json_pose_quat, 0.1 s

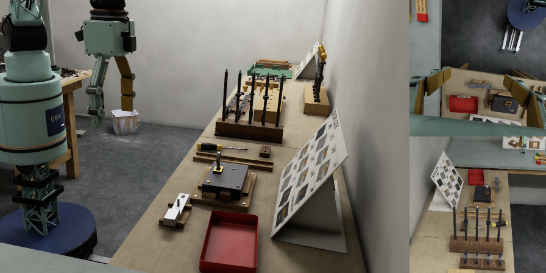R 649 -484 1051, 1 -2 -100, 0 100 -2, 155. Base. Camera 1087 -1349 1362, -20 91 -35, 97 23 4
{"arm": {"position": [0.649, -0.484, 1.051], "rotation": [0.007, -0.002, 1.000, -0.012], "gripper": 0.155}, "base": [0.000, 0.000, 0.000]}

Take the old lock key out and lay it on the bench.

{"arm": {"position": [0.662, -0.463, 1.039], "rotation": [0.045, -0.020, 0.997, -0.064], "gripper": 0.115}}
